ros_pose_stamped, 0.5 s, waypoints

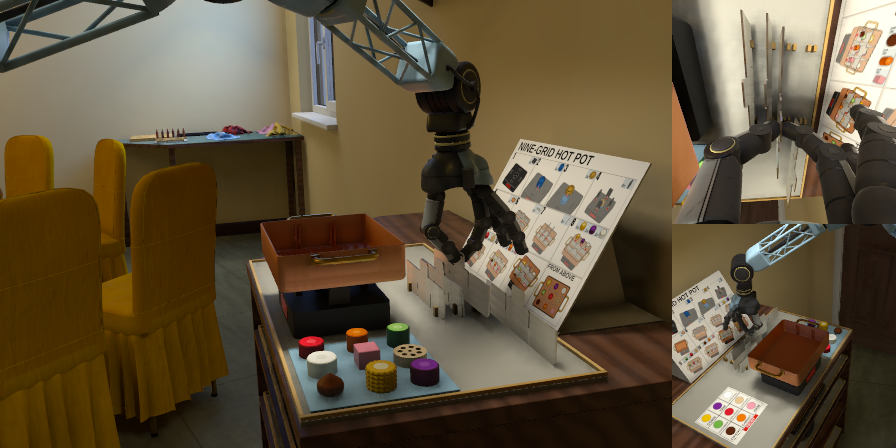R 909 -93 113, 9 -2 -100, 97 -23 9, 0, tips 0 -16 175, 30 95 176, 0 4 177, -30 96 176. Camera 254 -1009 424, 40 89 -23, 90 -42 -4
pose: {position: {x: 0.9094, y: -0.0932, z: 0.1125}, orientation: {x: 0.782, y: 0.621, z: 0.029, w: 0.033}}
gripper: {position: 0.0000}
thumb: {thumb_x: 0.0000, thumb_y: -0.0157, thumb_z: 0.1751}
index: {index_x: 0.0303, index_y: 0.0948, index_z: 0.1765}
middle: {middle_x: 0.0000, middle_y: 0.0043, middle_z: 0.1771}
ring: {ring_x: -0.0303, ring_y: 0.0959, ring_z: 0.1757}

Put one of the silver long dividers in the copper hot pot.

pose: {position: {x: 0.8946, y: -0.0868, z: 0.2031}, orientation: {x: 0.782, y: 0.621, z: 0.028, w: 0.032}}
thumb: {thumb_x: 0.0000, thumb_y: -0.0034, thumb_z: 0.1697}
index: {index_x: 0.0303, index_y: 0.0948, index_z: 0.1766}
middle: {middle_x: 0.0000, middle_y: -0.0152, middle_z: 0.1670}
ring: {ring_x: -0.0303, ring_y: 0.0956, ring_z: 0.1759}
